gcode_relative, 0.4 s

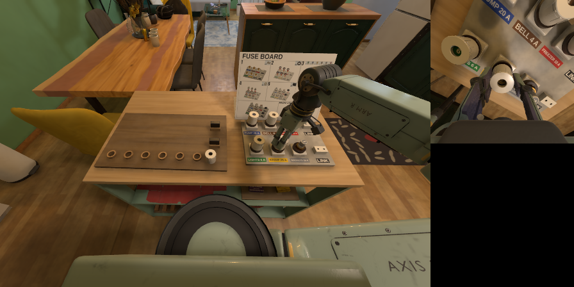R 578 -254 94, 0 0 -100, 60 -80 0, 41. Base. Head 1 53. Camera 230 1 538, 60 1 -80, 1 -100 0

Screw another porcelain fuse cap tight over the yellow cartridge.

G91 G1 X0.0 Y0.4 Z-0.7 A0.0 B0.0 C17.2 S55.7
